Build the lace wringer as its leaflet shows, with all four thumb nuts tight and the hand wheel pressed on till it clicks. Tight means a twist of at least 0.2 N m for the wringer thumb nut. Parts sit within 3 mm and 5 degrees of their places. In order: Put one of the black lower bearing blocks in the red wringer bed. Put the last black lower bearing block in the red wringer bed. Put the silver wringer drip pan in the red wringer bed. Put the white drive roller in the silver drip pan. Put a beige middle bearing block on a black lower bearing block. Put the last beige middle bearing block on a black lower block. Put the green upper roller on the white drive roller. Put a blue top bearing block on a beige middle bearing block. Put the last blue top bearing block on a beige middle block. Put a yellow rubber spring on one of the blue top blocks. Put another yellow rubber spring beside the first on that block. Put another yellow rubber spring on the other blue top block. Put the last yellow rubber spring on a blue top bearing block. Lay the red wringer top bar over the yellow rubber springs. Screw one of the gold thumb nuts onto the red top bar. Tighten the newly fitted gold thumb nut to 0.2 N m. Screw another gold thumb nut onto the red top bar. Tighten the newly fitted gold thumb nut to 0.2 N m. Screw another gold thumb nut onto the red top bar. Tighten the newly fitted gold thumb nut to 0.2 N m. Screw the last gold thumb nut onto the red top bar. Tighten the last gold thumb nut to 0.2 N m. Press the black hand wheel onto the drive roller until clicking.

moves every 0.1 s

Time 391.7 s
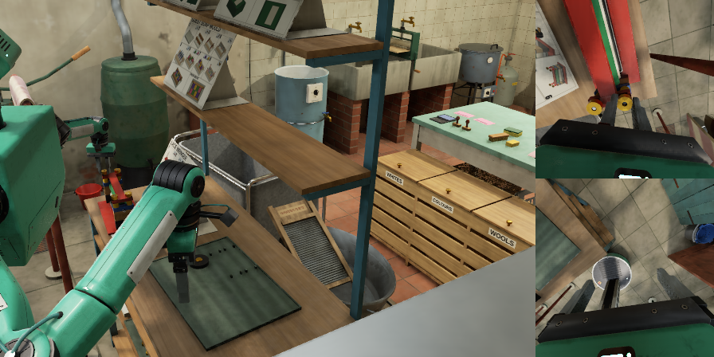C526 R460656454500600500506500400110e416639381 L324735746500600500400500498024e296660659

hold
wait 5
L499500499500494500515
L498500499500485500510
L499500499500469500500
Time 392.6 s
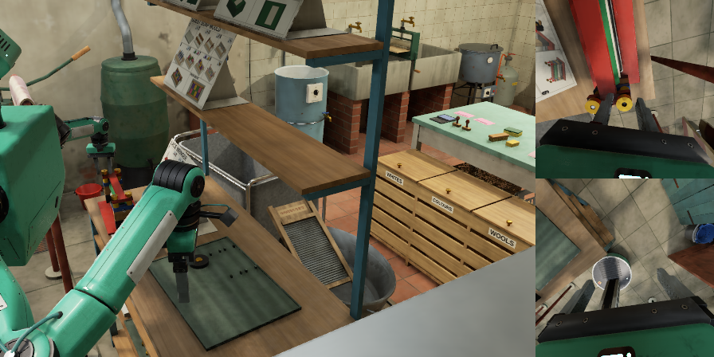C526 R460655454500600500506500400110e416639381 L324735746500600500401500487038e296661659

L500499499500454500500
L500499499500448500500
L499499499500447500500
L499498499500447500500
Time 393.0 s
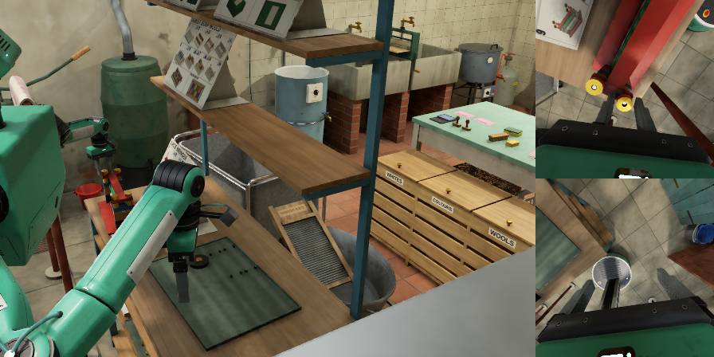C526 R460655454500600500506500400110e416639381 L324735746500600500429500429034e298664658

L499498499500447500500
L500499499500447500500
L499499499500447501500
L499499499500447501500
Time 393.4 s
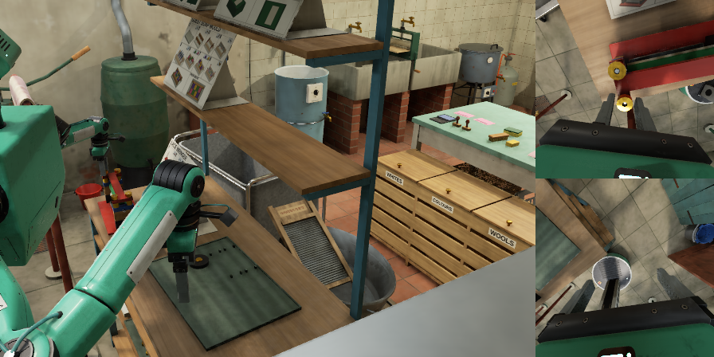C526 R460655454500600500506500400110e416639381 L324735746500600500514500401034e299668657

L500499499500447500500
L499499499500446500500
L499498499500447500500
L499498499500447501500
